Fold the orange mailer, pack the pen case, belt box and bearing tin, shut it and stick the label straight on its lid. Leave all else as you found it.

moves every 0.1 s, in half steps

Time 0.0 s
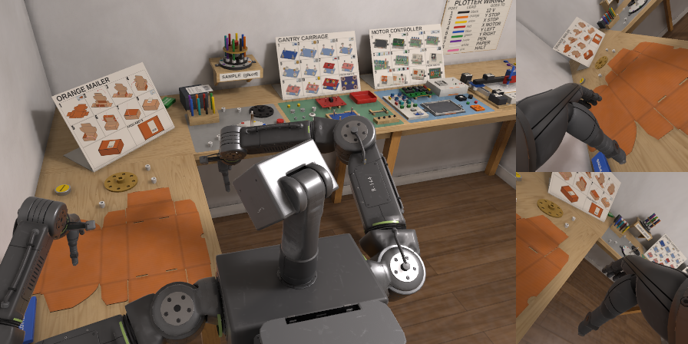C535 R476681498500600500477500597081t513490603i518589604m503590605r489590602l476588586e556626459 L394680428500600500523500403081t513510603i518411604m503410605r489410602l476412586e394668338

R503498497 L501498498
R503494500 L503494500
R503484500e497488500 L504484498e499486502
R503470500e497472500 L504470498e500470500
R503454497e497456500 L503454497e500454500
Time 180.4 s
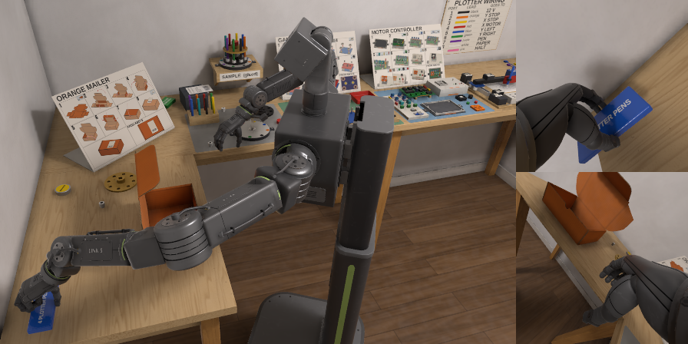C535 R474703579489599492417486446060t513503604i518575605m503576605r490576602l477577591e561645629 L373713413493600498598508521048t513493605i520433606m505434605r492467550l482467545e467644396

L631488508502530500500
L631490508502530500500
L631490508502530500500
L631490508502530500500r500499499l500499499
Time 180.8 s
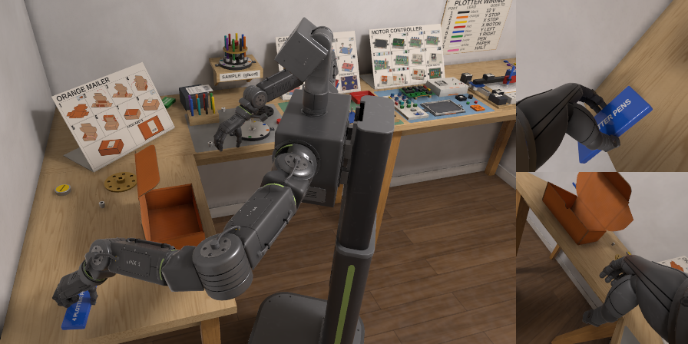C535 R474703579489599492417486446060t513503604i518575605m503576605r490576602l477577591e561646629 L395711414492600500600508504048t513493605i520433605m505434605r492466548l482466544e487647382

L632488510500532500500
L630488512500534500500
L629488514500536500500
L629488516501538498500r499499499
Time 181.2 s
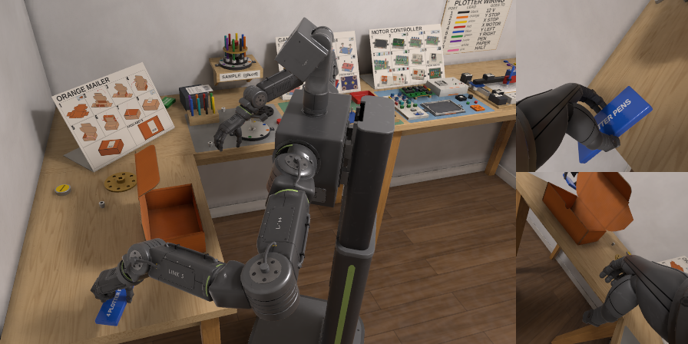C535 R474703579489599492417486446060t513503604i518575605m503576605r490576602l477577591e561646630 L417709416491600501598509485048t513493605i520433605m505434605r492465547l482465543e508653376

L628486521501540498500
L622484528502544500500e612508504
L605484535500546500500e592504507
L586484541500548500500e567498507
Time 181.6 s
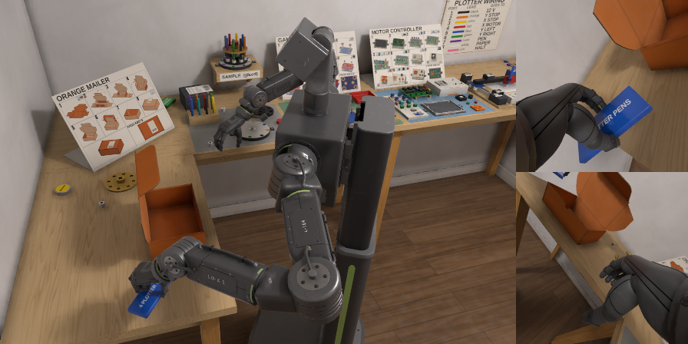C535 R474703579489599492417486446060t513503604i518575605m503576605r490576602l477577591e561646630 L437706420491600504592509461048t513493605i520433605m505434605r491464547l482465543e528654376

L565484546502548500500e534496506
L543484551502550500500
L526484556502550500500
L514484558502550500500
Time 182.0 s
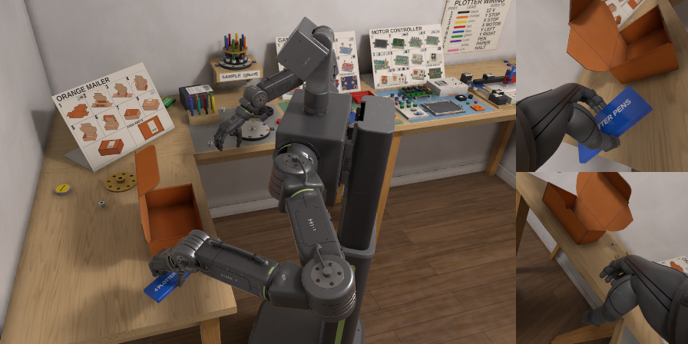C535 R474703579488599492417486446060t513503604i518575605m503576605r490576602l477577591e561646630 L446704429493600506577510437048t513493605i520433605m505434605r491464547l482465543e531653377

L504484561502548500500
L500484562502548500500
L496484563500548502500
L496484552500542502500
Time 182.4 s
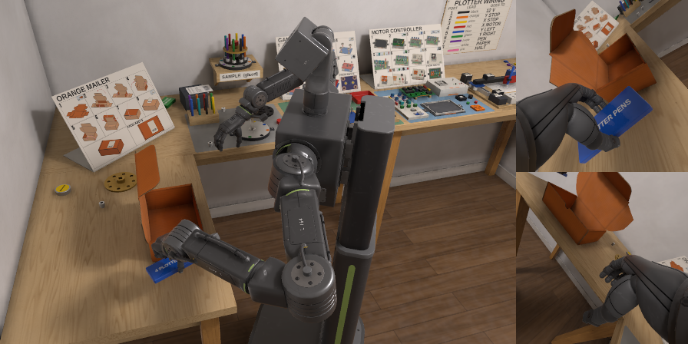C535 R474703579488599492417486446060t513503604i518575605m503576605r490576602l477577591e561646630 L446701440495600508556510418048t513493605i520433605m505434605r491464547l482465543e522652376

L498488533500528502500
hold
hold
hold
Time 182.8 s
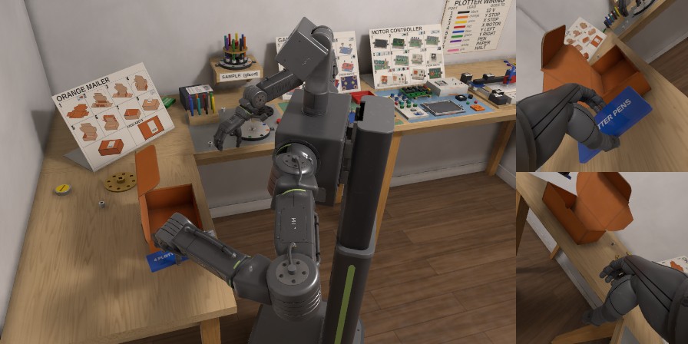C535 R474703579489599492417486446060t513503604i518575605m503576605r490576602l477577591e561646630 L446700444495599509545510411048t513493605i520433605m505434605r491464547l482465543e516652376

hold
hold
B500499502
B501496508
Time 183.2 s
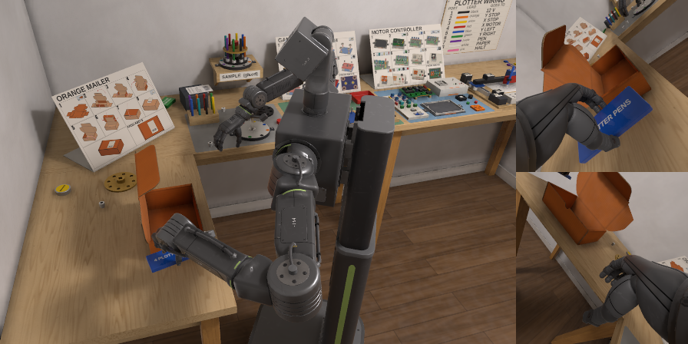C535 R473703579489599492417486446060t513503604i518575605m503576605r490576602l477577591e561646630 L446700444495599509546510412048t513493605i520433605m505434605r491464547l482465543e517652376

B502491519
B503486532
B503481543
B504477553
